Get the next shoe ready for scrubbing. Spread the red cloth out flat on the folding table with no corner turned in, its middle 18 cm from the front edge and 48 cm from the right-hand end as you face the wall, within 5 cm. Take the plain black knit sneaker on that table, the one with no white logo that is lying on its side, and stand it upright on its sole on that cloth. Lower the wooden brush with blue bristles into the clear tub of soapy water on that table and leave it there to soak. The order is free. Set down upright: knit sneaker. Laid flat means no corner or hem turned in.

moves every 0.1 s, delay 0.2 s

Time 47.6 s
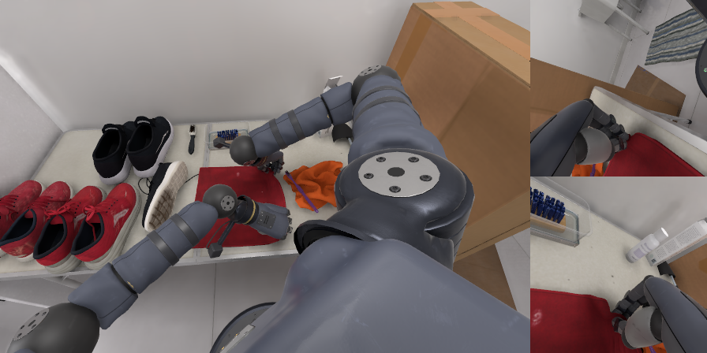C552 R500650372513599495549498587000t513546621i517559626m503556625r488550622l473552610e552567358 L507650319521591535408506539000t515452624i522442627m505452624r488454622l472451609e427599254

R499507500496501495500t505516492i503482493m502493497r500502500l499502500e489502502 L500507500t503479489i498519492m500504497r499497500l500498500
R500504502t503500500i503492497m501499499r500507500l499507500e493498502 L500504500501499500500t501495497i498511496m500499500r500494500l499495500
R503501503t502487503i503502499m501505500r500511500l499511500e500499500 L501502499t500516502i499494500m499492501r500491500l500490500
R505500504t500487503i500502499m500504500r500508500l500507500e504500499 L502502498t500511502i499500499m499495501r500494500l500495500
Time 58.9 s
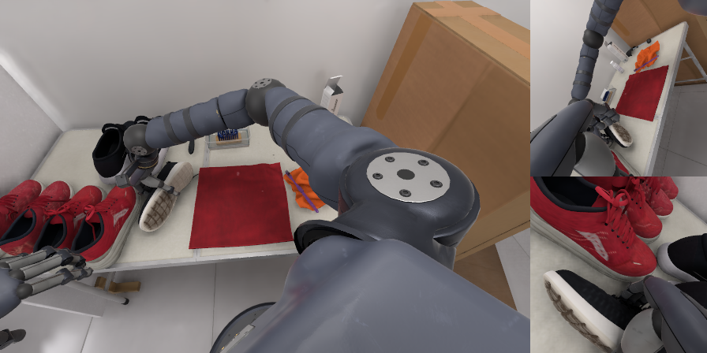C552 R418648348534594495407535513075t517490624i521579626m504582626r488590621l471587609e500571354 L421592266496597523440517421089t515505624i521401625m504402625r487401622l473405607e382567164

Ri499476495r500495500
Rr500495500l501497501
Rt499529500r500495500
hold
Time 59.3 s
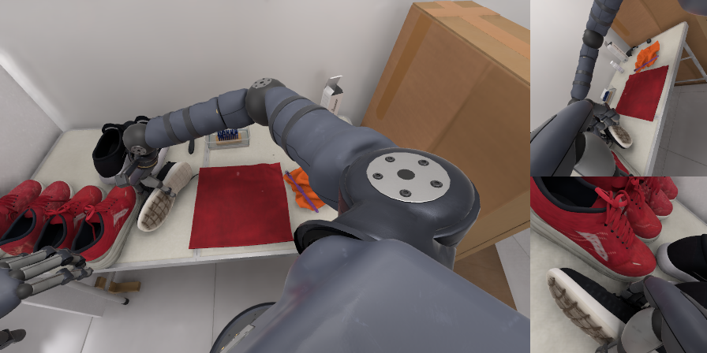C552 R418648348534594495407535513060t518505627i521579626m503581626r488588622l472587609e500571354 L421592266496597523440517421089t515505624i521401625m504402625r487401622l473405607e382567164

hold
R500494500t499527499r500495500l501499500
R500483500
R500473500e503483505
R501470500
